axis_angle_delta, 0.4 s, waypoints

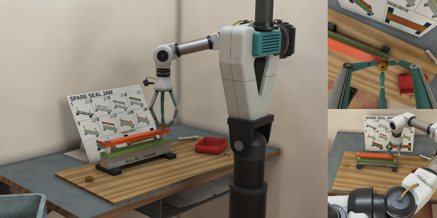R 555 -255 153, 0 0 -100, -27 -96 0, 37, tips 0 -25 199, 21 13 199, -22 12 199. Base. Camera -739 1330 674, 62 -76 -22, -77 -63 0

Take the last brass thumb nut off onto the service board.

position: 0.0 0.0 0.0; rotation: 0.00 -0.01 -1.00 59.5; gripper: 3.7; thumb: 0.0 0.1 0.0; index: 0.0 0.0 0.0; middle: 0.0 0.0 0.0
